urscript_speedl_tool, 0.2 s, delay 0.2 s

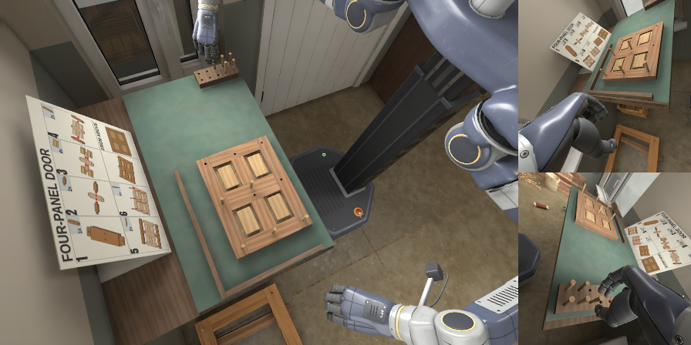R -97 726 734, 0 100 0, -9 0 -100, 21, tips 15 29 124, 24 65 126, 6 65 125, -10 40 66, -22 39 59. L 256 682 -22, 0 100 0, 94 0 -34, 45, tips 14 -17 125, 21 -78 126, 4 -77 126, -13 -78 122, -28 -80 109. Base. Camera 825, 7 92 39, 100 -8 0

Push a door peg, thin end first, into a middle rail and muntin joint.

speedl(in_tool([-0.003, 0.001, 0.008, 0.00, 0.00, 0.00]), a=5) # right
rq_move(200) # right
set_thumb([0.000, 0.000, 0.000]) # right
set_index([0.000, 0.000, 0.000]) # right
set_middle([0.000, 0.000, 0.000]) # right
set_ring([0.000, 0.000, 0.000]) # right
set_little([0.000, 0.000, 0.000]) # right
speedl(in_tool([0.000, 0.000, 0.000, 0.00, 0.00, 0.00]), a=5) # left
rq_move(136) # left
set_thumb([0.000, 0.000, 0.000]) # left
set_index([0.000, 0.000, 0.000]) # left
set_middle([0.000, 0.000, 0.000]) # left
set_ring([0.000, 0.000, 0.000]) # left
set_little([0.000, 0.000, 0.000]) # left
set_base([0.000, 0.000, 0.00])
